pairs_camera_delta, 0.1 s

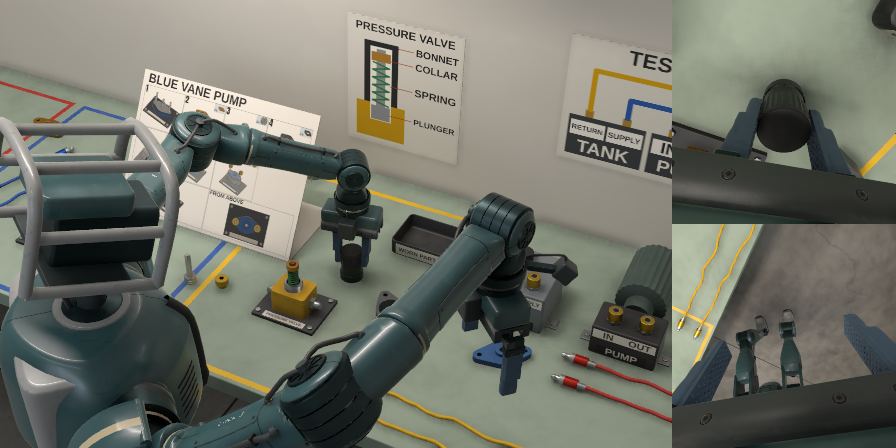R 196 165 1351, 1 79 61, 29 58 -76, 110. L 31 65 2062, 1 79 62, 96 17 -23, 43. Base. Camera 1363, -1 -79 -61

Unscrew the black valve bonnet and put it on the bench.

R: position x=+0 y=+0 z=+0 | L: position x=+0 y=+2 z=+1 rotation rx=+0.0 ry=-0.1 rz=-0.2 grip=-10 | base forward=+0 left=+0 turn_left=+0.0
